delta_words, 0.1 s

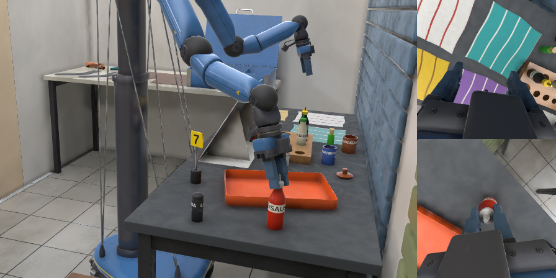R 200 440 1073, 22 94 -26, -77 0 -64, 25. L 474 285 2080, 26 97 0, -2 0 -100, 79. Base. Camera 568, 1 29 96, 100 -4 0

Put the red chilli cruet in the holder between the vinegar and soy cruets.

R up 23 tipaway 0 close 6 L right 0 B500500500
